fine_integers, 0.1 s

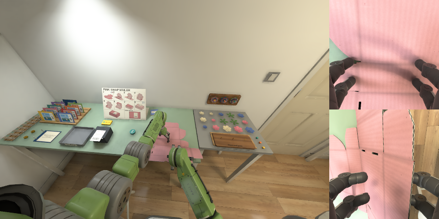R 453 -43 90, 44 -1 -90, -90 2 -44, 47, tips 19 -31 131, 18 32 131, -18 32 131, -18 -31 130. L 634 69 17, -1 0 -100, -2 -100 0, 100, tips 18 58 146, 18 -58 147, -18 -58 147, -18 58 147. Base. Camera 113 5 789, 76 5 -65, 6 -100 0
45321,-4264,9048,-19510,19893,-4590,4668,1853,-3103,13062,1842,3166,13057,-1842,3165,13057,-1842,-3099,13039,63354,6898,1706,31396,-286,-80,10023,1842,5813,14649,1842,-5810,14676,-1842,-5814,14654,-1842,5836,14677,0,0,0

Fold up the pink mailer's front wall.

48480,-4568,12973,-19794,20166,-4222,4570,1854,-3084,13085,1842,3084,13024,-1842,3084,13024,-1842,-3104,13035,63251,6944,706,31402,-331,25,10031,1842,5812,14683,1842,-5814,14705,-1842,-5256,14775,-1842,5817,14681,15,-4,-3
